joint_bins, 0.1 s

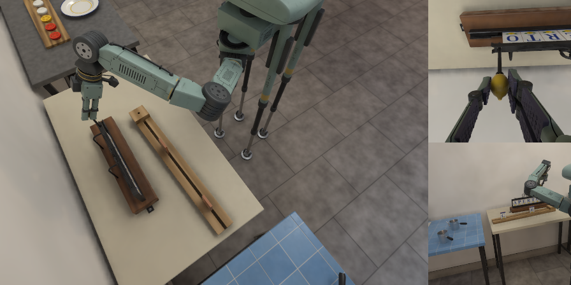R joints -32 108 67 91 -87 -92 -46, 808 -173 236, 48 -14 -87, 28 96 1, 27. Torso joints 601. Base. Camera 839 435 864, -33 -30 -90, -67 74 0

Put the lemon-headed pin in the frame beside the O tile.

127 124 130 133 131 130 126 1 128 128 128 128
